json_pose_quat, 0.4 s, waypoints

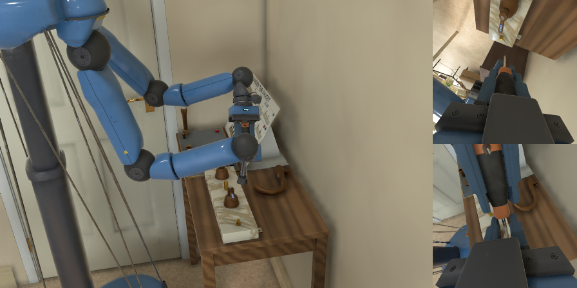R 514 -205 237, 27 74 -62, 94 -33 1, 22. L 524 -176 278, -18 -54 -82, 98 -7 -17, 33. Base. Camera 52 -1477 1009, 24 85 -47, 95 -30 -6
{"right": {"position": [0.514, -0.205, 0.237], "rotation": [0.248, -0.734, -0.521, -0.358], "gripper": 0.022}, "left": {"position": [0.524, -0.176, 0.278], "rotation": [0.134, 0.681, 0.669, -0.266], "gripper": 0.033}, "base": [0.000, 0.000, 0.000]}

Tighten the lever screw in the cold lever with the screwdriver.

{"right": {"position": [0.512, -0.210, 0.241], "rotation": [0.248, -0.734, -0.520, -0.359], "gripper": 0.026}, "left": {"rotation": [0.134, 0.679, 0.669, -0.271], "gripper": 0.000}, "base": [-0.001, 0.000, 0.000]}
